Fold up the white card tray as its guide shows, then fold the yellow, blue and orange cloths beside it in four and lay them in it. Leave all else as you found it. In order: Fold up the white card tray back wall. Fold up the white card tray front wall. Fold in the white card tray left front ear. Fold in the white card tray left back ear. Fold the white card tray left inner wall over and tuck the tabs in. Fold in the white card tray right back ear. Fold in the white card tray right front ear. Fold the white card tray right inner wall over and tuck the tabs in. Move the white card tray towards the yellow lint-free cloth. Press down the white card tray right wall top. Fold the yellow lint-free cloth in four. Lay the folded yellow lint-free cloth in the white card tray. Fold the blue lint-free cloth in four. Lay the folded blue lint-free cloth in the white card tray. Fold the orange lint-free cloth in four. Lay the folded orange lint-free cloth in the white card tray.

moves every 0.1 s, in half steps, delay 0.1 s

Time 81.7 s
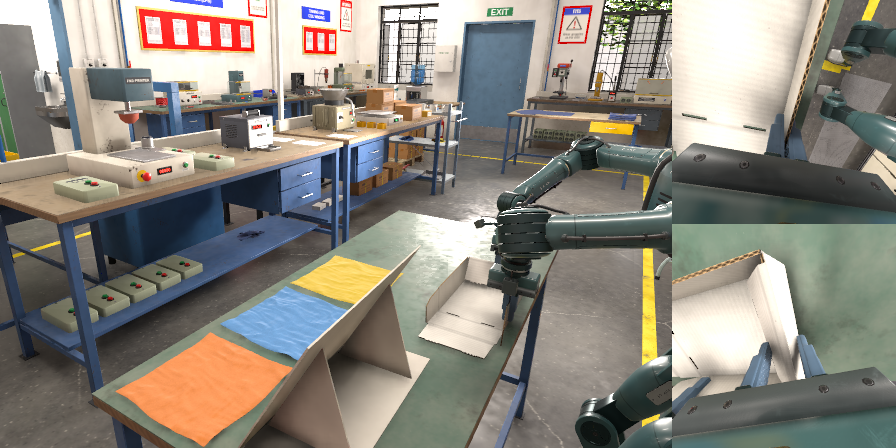C520 R622647551491599487554516583032e690560587 L611649499500600501584501446002e585567434

R503508505515500490493
R503508505513502491500
R501506502507500496490
R501506502502500499490
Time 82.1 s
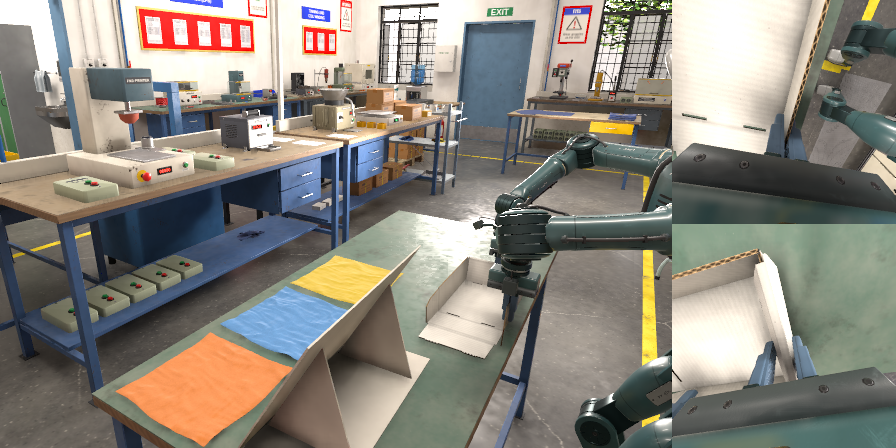C520 R622648552497600497554504584023e684559584 L611649499500600501584501446002e585568434

R501506502
hold
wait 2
R500500500500500500500 L500500500500500500500
hold
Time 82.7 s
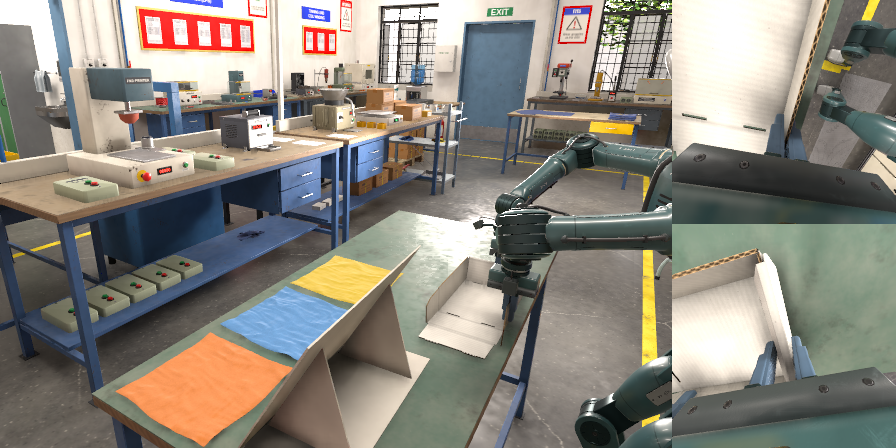C520 R623648552497600497554504584022e684558584 L611649499500600501584501446002e585568434

hold
hold
hold
R501500502503500497504
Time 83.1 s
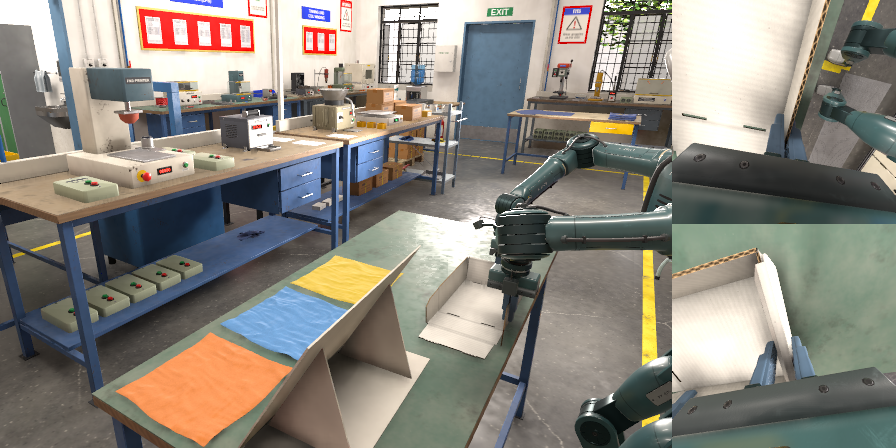C520 R623647552497600496554505584022e685558584 L611649499500600501584501446002e585568434

R505498505505500495500
R506498508506500493500
R506500508505500495500
hold
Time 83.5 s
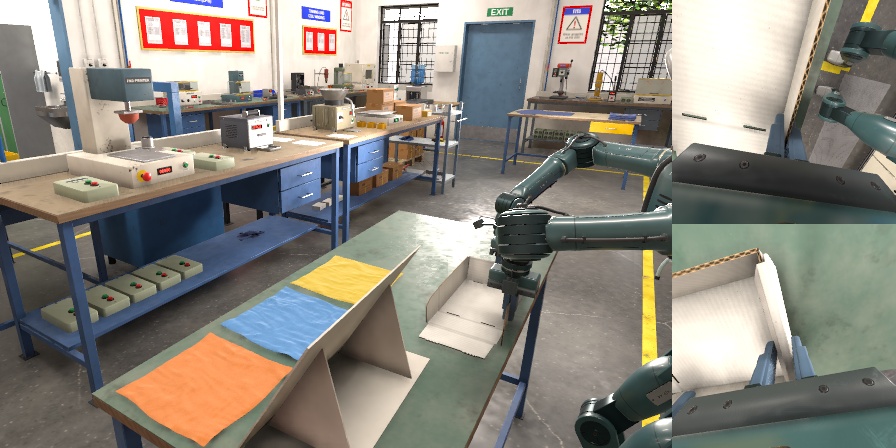C520 R623647553499600498554502584022e684558584 L611649499501600502584501446002e585568434

R504502507
hold
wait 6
R502502507501500498500
R502500507498500501500
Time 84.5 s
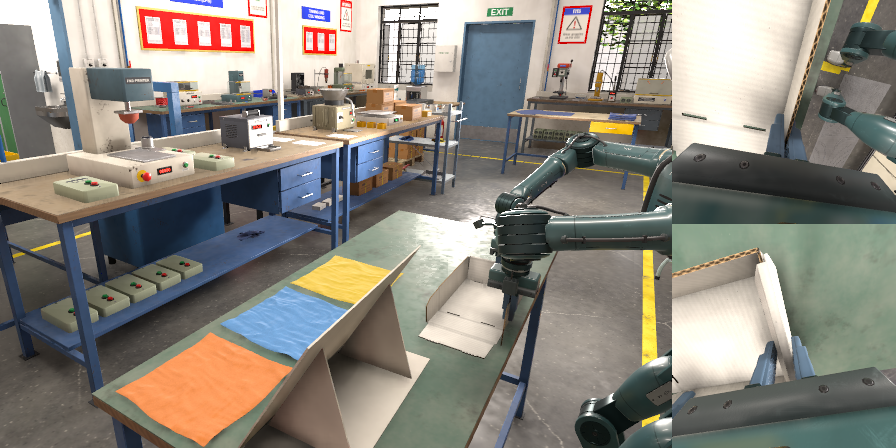C520 R623647553499600498554502584022e684558584 L612649500501600502584501445002e585568434

R502500507495500503500
R503500505495500505504
R501500504493500504504
R501500504493500504504
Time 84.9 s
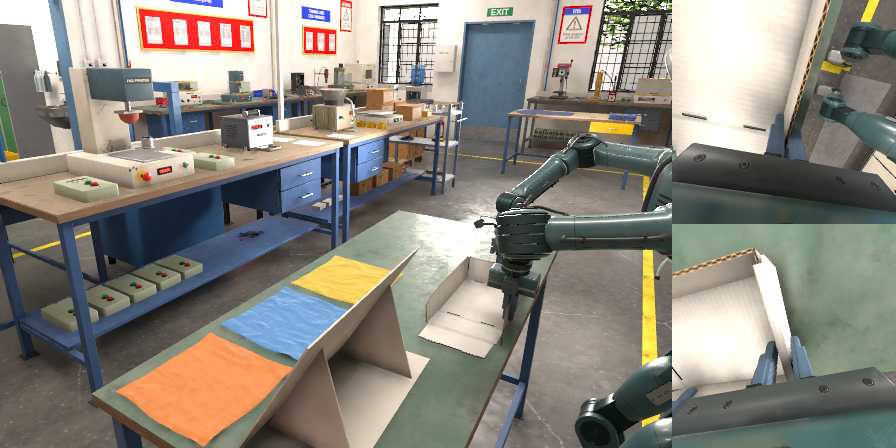C520 R623647553496600495555507584019e687559585 L612649500500600502584501445002e585568434

R499500504495500503504
R499500502497500503504
R499498502
R501498502500500500504
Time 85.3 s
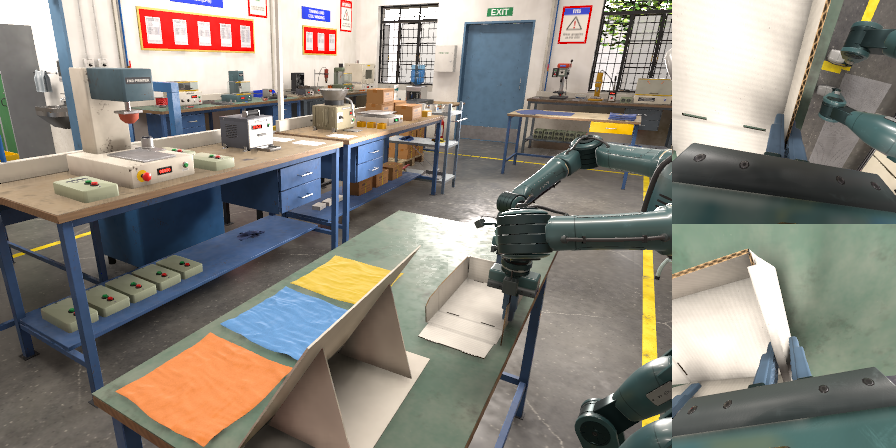C520 R623647553494599490554512583015e689560586 L611649499500600502584501445002e585568434

hold
hold
R499500502504500499500
R499500502507500496500
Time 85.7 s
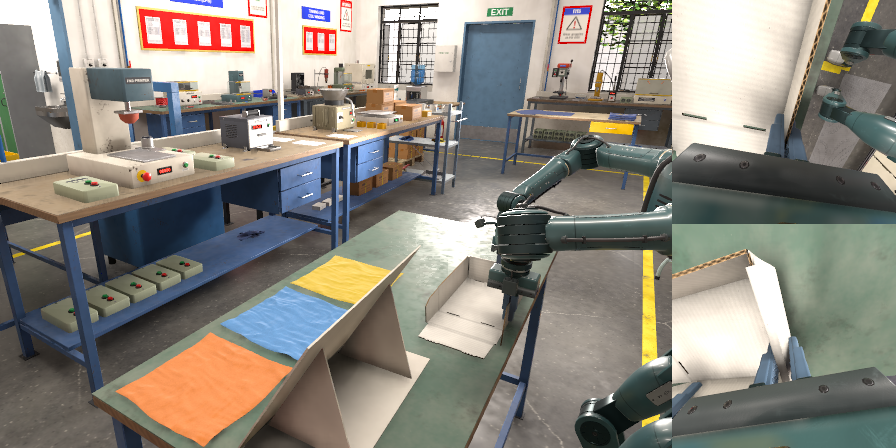C520 R624647553494599490554512583015e689560586 L611649499500600502584501445002e585568434

R499500502510500494500
R501500502510500494500
R501502502510500494504
R501502504510500494500
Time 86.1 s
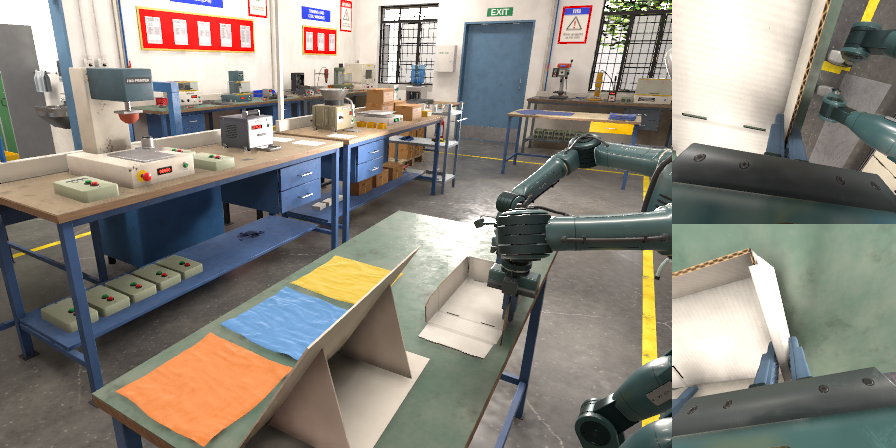C520 R623647553497600495554506584015e687559585 L611649499500600502584501446002e585568434

R501502504507500496500
R501502502505500495500
R501502502
hold
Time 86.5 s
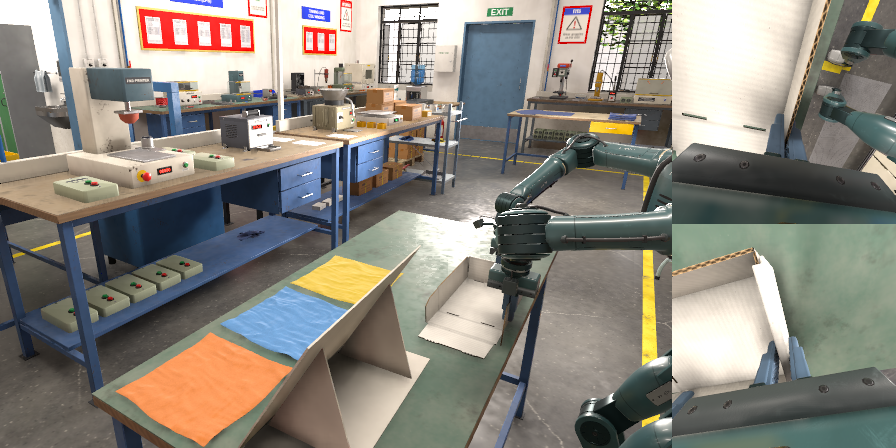C520 R623647553499600498554502584015e684558584 L611649499500600502584501446002e585568434

hold
hold
R501502502507500496500
R501502502512500493500
R501502504515500492500
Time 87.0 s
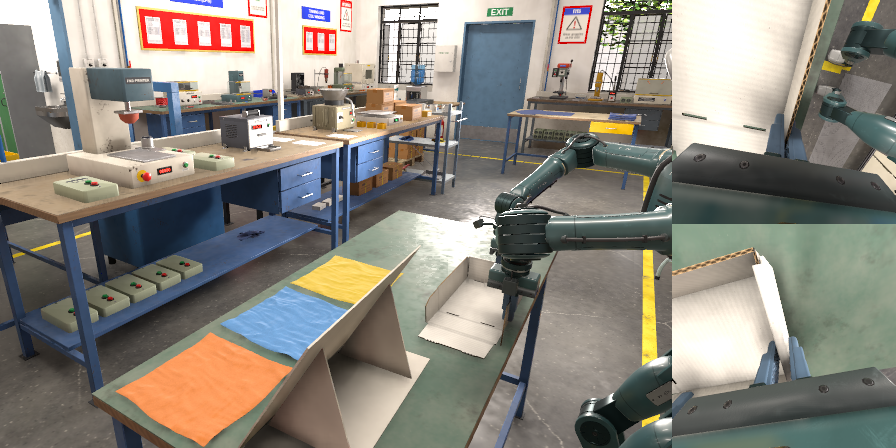C520 R623647553500600500554500584014e684558584 L611649499500600502584501446002e585568434

R503502505515500490500
R503504505
hold
R503506503505500497504
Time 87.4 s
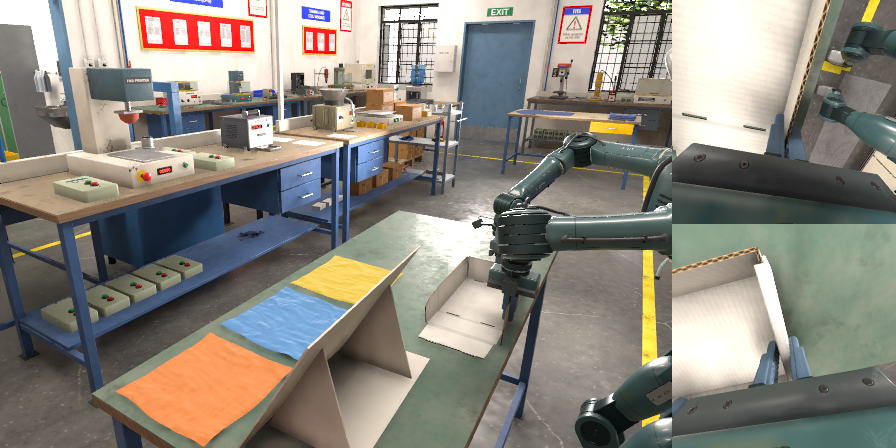C520 R623646553503600505554494584015e681557582 L611649499500600502584501446002e585568434

R503504503500500500500
R501504502498500501504
R501502502498500501504
R500502500495500503504
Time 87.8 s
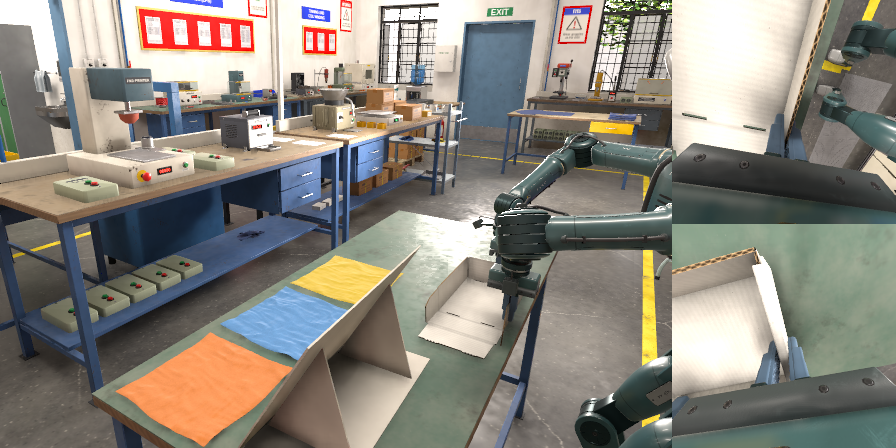C520 R624647554501600502554497584012e683558583 L611649499500600501584501446002e585568434

R500502500495500503504
R500502500498500501504
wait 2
R500506500
R500512500500500500500
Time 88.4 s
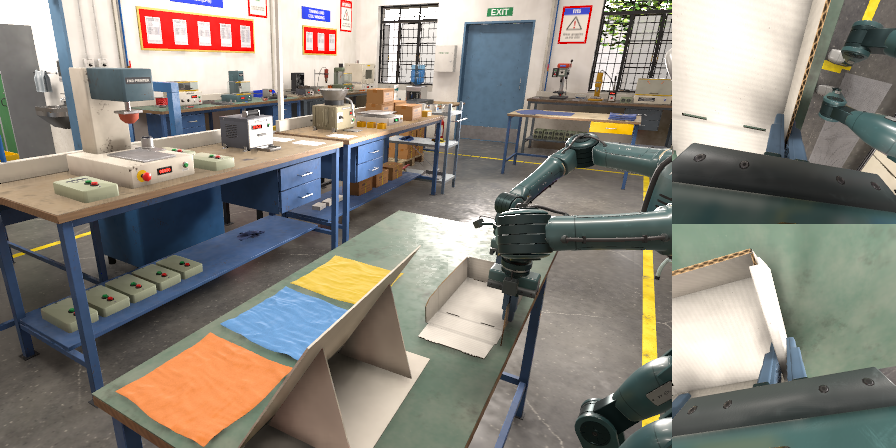C520 R624647554500600500554500584009e684558584 L611649499500600501584501446002e585568434

R500516500
R500522500
R500526500
R500528500501500498500
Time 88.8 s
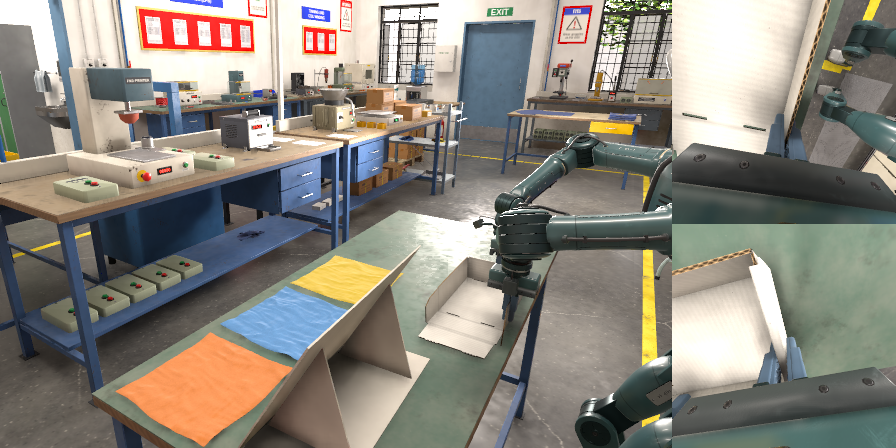C520 R624647554500600501554499584009e684558584 L611649499500600502584501446002e585568434

R500530500
R500530500
hold
hold
hold
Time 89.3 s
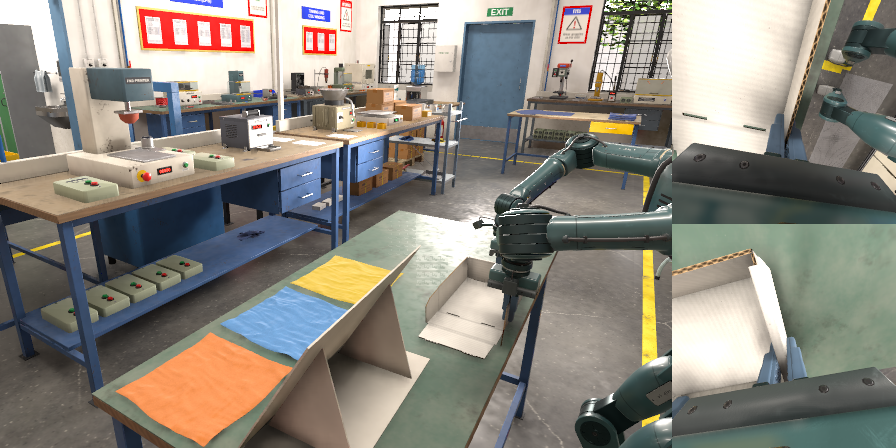C520 R623648554501600501554499584009e683559583 L611649499500600502584501446002e585568434

R500522500 L500500500498500499511
R501516498498500499500 L500500500498500499524
R501508498
R501504498 L498494501498500499517
R501502498 L498466501
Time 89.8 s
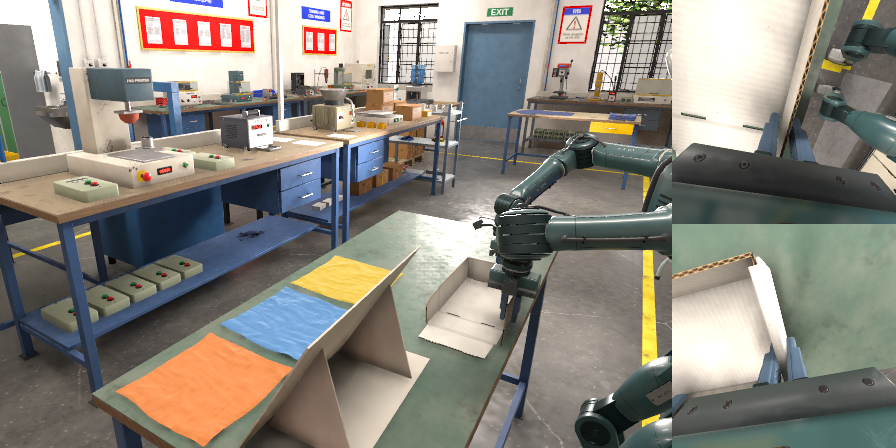C520 R623648554500600501554499584009e683559583 L611649499500600501584501446020e585568434

L499436502
L500424500
R500502500498500499500 L501432498498498499495
R505500505 L502458499498486499500
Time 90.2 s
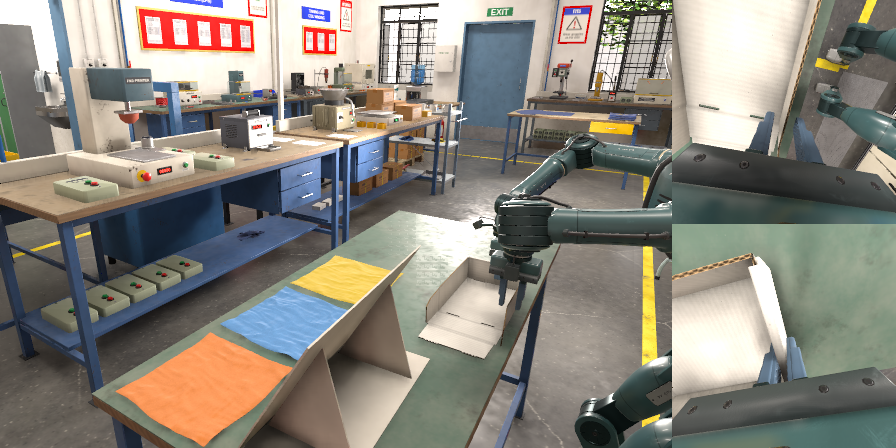C520 R623648554500600501554499584009e683559584 L611638499500600500584500446028e584562433

R509498513 L506484500500472500497
R516498525 L507500498500466500500e498494499
R522498533 L507502496500466500497
R524500538e533488516 L509500496500464500500
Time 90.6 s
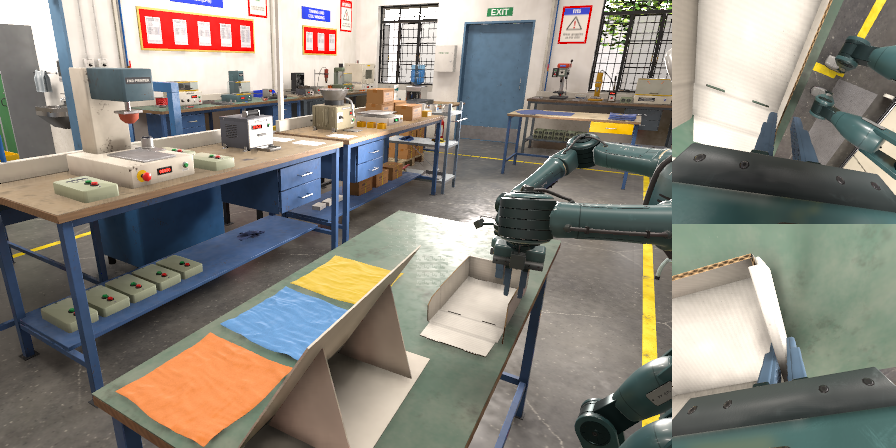C520 R625647556501600500554500584009e686558585 L612632499500600500592500461020e584559432

R524500538 L509500498500464500497
R522498540 L507500498500464500500
R524500538 L507500498500466500497
R524500538 L507500496500466500500
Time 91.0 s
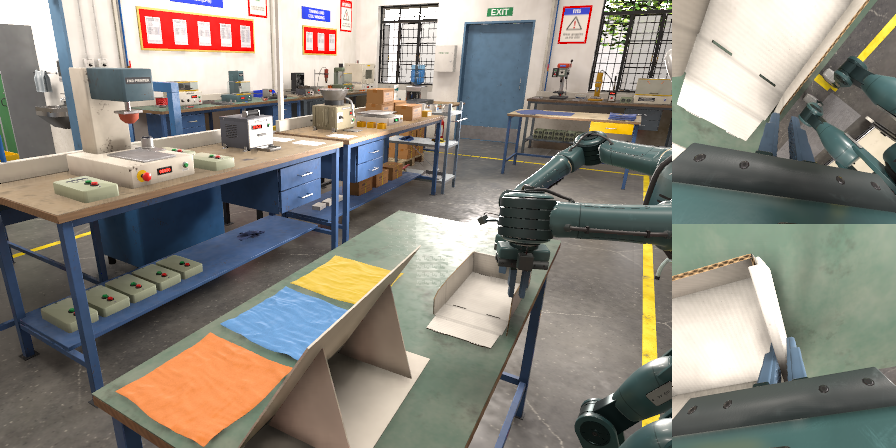C520 R631647565501600500554500584009e693557588 L614632498500600500599500486014e584559432

R523500536 L509500496500464500500
R517502530 L509500498500464500500
R511504520 L507500498500466500497
R506502510 L507500498500466500500
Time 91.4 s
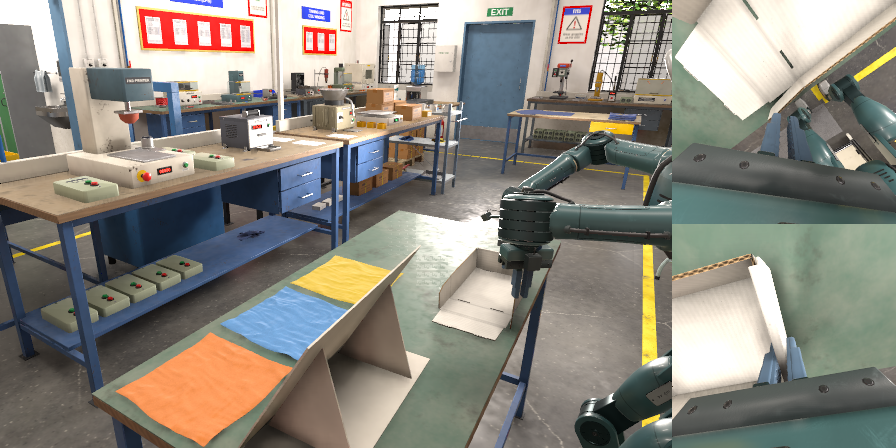C520 R636647572501600500554500584009e699557590 L616632498500600500599500513011e584560432

L507500498500464500500e501494504
L509500498500464500500
L509500498500466500493
L507506496500466500500
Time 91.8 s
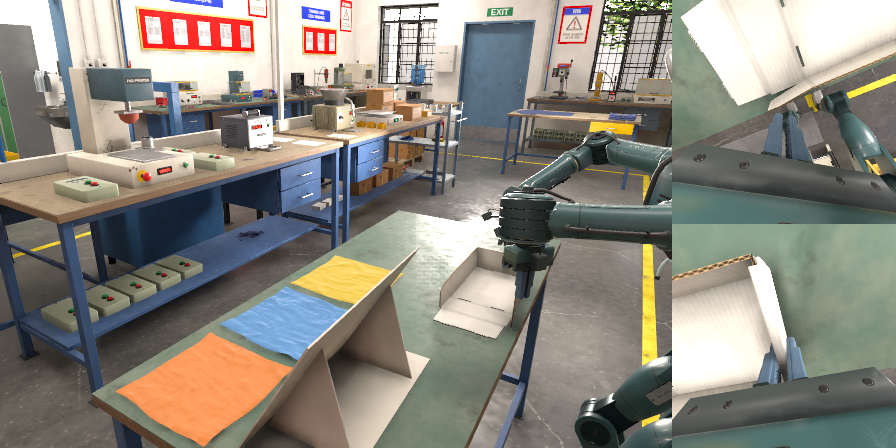C520 R636648573500600500554500584009e700557591 L617632497500600500593500538007e584560432

L507514498500464500500
L505526497500464500500
L504536499500466500500
L504546499500466500500
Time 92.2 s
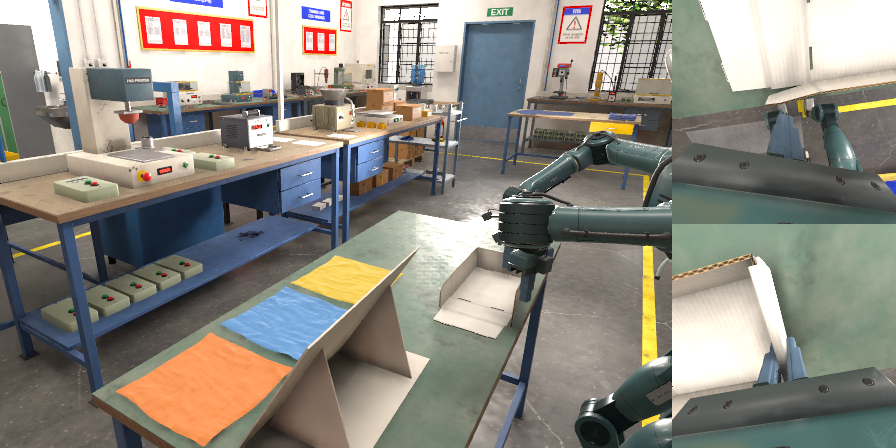C520 R636648573500600500554500584009e700557591 L619635496500600500579500561000e584562433

L504550499500466500500
L507552498500466500500
L506550500500468500500
L502532499500480500500
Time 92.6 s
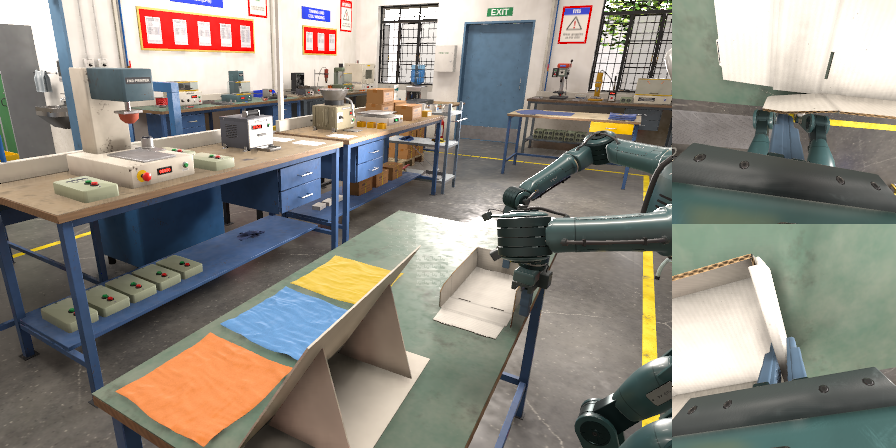C520 R636648573500600500554500584009e700557591 L620645496500600500562500579000e585569434

hold
hold
hold
L499500502
L499500504
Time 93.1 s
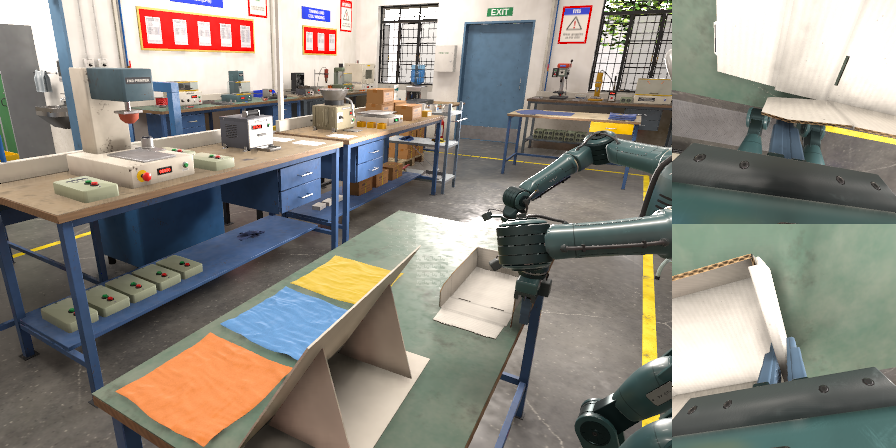C520 R636648573500600500554500584009e700557591 L620649496500600500554500584000e585572434

L490502514
L480502526
L473500523e501494511
L468500516e500492506
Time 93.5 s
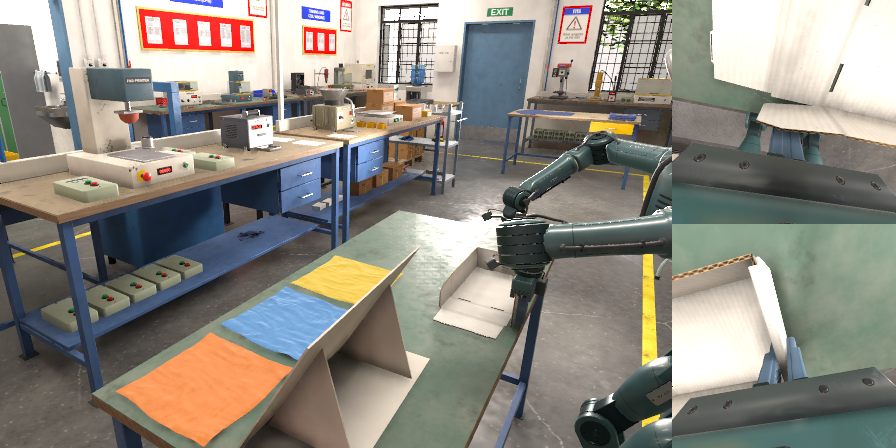C520 R636648573500600500554500584009e700557591 L618650499500600500554500584000e586572435

R500502500500500500500 L467500513e499494502
L468500516e501498504
L473500521e502498509
L476500526
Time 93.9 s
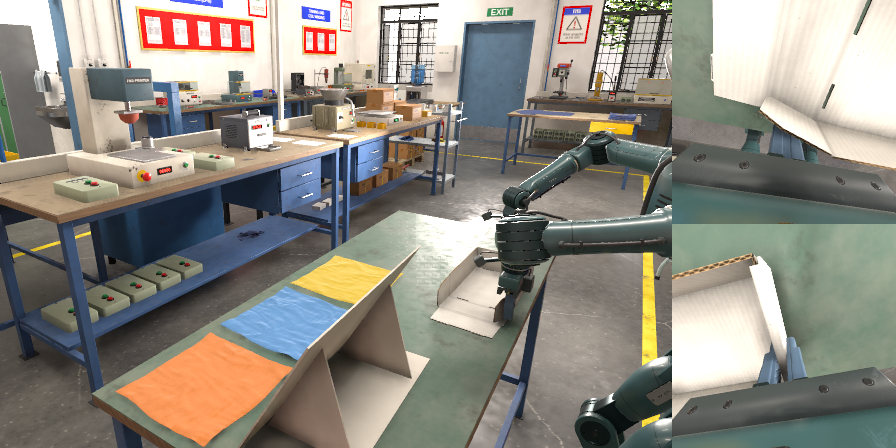C520 R636648573500600500555500583009e700557591 L611650502500600500555500584000e586571436

L478500533
L485500539
L492500541
L500500544
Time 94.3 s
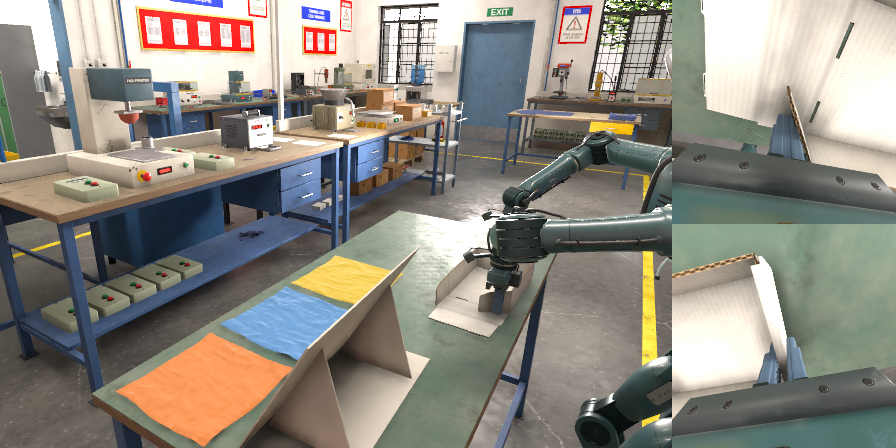C520 R636648574500600500556500583009e700557591 L607650509500600500555500584000e587571441

L505500541
L510500536
L513500533
L518500530
